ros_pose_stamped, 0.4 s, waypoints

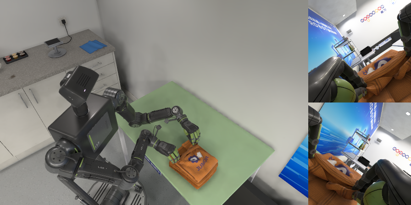R 447 174 909, 61 -2 -79, 78 -14 61, 0, tips 16 38 124, 21 50 126, 4 48 124, -13 47 122, -27 49 109. L 498 310 909, 47 -38 -79, -69 40 -61, 0, tips 16 -41 124, 21 -52 126, 3 -51 124, -13 -47 122, -28 -49 109. Base. Camera 658 -483 1986, -34 65 -68, 91 42 -4
right_pose: {position: {x: 0.4465, y: 0.1744, z: 0.9094}, orientation: {x: 0.718, y: 0.617, z: 0.237, w: 0.219}}
right_gripper: {position: 0.0000}
right_thumb: {thumb_x: 0.0156, thumb_y: 0.0377, thumb_z: 0.1240}
right_index: {index_x: 0.0214, index_y: 0.0499, index_z: 0.1255}
right_middle: {middle_x: 0.0043, middle_y: 0.0478, middle_z: 0.1239}
right_ring: {ring_x: -0.0128, ring_y: 0.0471, ring_z: 0.1219}
right_little: {little_x: -0.0272, little_y: 0.0491, little_z: 0.1092}
left_pose: {position: {x: 0.4977, y: 0.3103, z: 0.9088}, orientation: {x: -0.457, y: 0.829, z: -0.298, w: 0.121}}
left_gripper: {position: 0.0000}
left_thumb: {thumb_x: 0.0157, thumb_y: -0.0407, thumb_z: 0.1237}
left_index: {index_x: 0.0210, index_y: -0.0519, index_z: 0.1261}
left_middle: {middle_x: 0.0034, middle_y: -0.0510, middle_z: 0.1241}
left_ring: {ring_x: -0.0129, ring_y: -0.0471, ring_z: 0.1218}
left_little: {little_x: -0.0280, little_y: -0.0493, little_z: 0.1091}
base: {forward: 0.0000, left: 0.0000, turn_left: 0.000}

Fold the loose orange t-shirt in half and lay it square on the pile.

right_pose: {position: {x: 0.4427, y: 0.1773, z: 0.9001}, orientation: {x: 0.703, y: 0.609, z: 0.261, w: 0.260}}
right_thumb: {thumb_x: 0.0208, thumb_y: 0.0788, thumb_z: 0.1005}
right_index: {index_x: 0.0180, index_y: 0.0241, index_z: 0.1115}
right_middle: {middle_x: 0.0050, middle_y: 0.0383, middle_z: 0.1184}
right_ring: {ring_x: -0.0128, ring_y: 0.0480, ring_z: 0.1219}
right_little: {little_x: -0.0271, little_y: 0.0491, little_z: 0.1092}
left_pose: {position: {x: 0.4939, y: 0.3132, z: 0.8993}, orientation: {x: -0.445, y: 0.817, z: -0.333, w: 0.150}}
left_thumb: {thumb_x: 0.0210, thumb_y: -0.0797, thumb_z: 0.1000}
left_index: {index_x: 0.0189, index_y: -0.0261, index_z: 0.1133}
left_middle: {middle_x: 0.0047, middle_y: -0.0415, middle_z: 0.1187}
left_ring: {ring_x: -0.0129, ring_y: -0.0470, ring_z: 0.1218}
left_little: {little_x: -0.0279, little_y: -0.0493, little_z: 0.1091}
base: {forward: -0.0007, left: 0.0003, turn_left: 0.001}
